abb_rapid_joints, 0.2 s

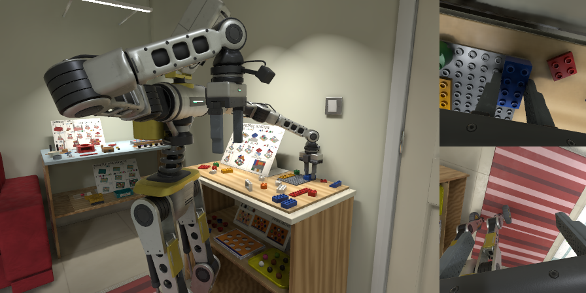R joints 107 75 -83 116 -75 109 -136, 348 -332 351, 0 0 -100, 0 -100 0, 110. L joints 71 54 -101 40 104 -64 41, 470 544 38, 0 0 -100, 85 -53 0, 30. Torso joints 479. Base. Camera 538 -841 442, -38 91 -18, 92 38 -2
T_ROB_R: MoveAbsJ [107.1,75.0,-83.4,116.3,-75.2,108.5,-136.1], vmax, fine, tool0;
T_ROB_R: g_MoveTo 110.0;
T_ROB_L: MoveAbsJ [70.6,54.4,-101.2,40.0,104.3,-64.3,41.1], vmax, fine, tool0;
T_ROB_L: g_MoveTo 30.3;
Set_torso [478.8];
Set_base [0.0,0.0,0.0];

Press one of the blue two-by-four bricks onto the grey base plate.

T_ROB_R: MoveAbsJ [107.2,74.4,-83.4,115.8,-75.1,108.7,-135.8], vmax, fine, tool0;
T_ROB_L: MoveAbsJ [69.5,53.2,-101.1,37.9,105.0,-64.0,40.2], vmax, fine, tool0;
T_ROB_L: g_MoveTo 0.0;
Set_torso [477.8];
Set_base [0.1,0.0,0.0];
